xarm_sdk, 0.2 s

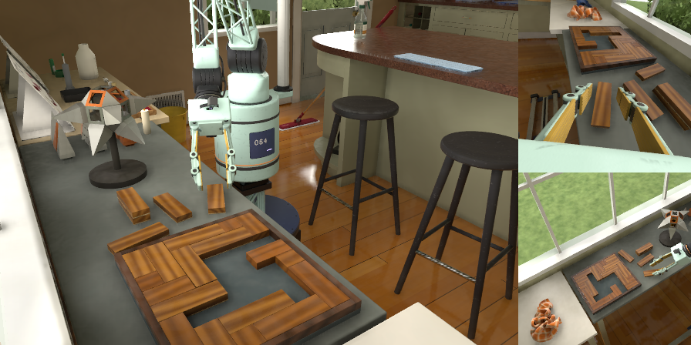R 623 -457 62, 72 -33 -60, -42 -91 0, 64. Base. Camera 1561 -887 581, -77 47 -44, 53 85 -2
arm.set_servo_cartesian([622.6, -457.2, 62.5, 179.9, -52.9, -24.6])
arm.set_gripper_position(311)
base.move(0.0, 0.0, 0.0)

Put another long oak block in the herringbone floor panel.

arm.set_servo_cartesian([622.6, -457.2, 52.5, 180.0, -52.8, -24.6])
base.move(0.1, 0.0, 0.0)
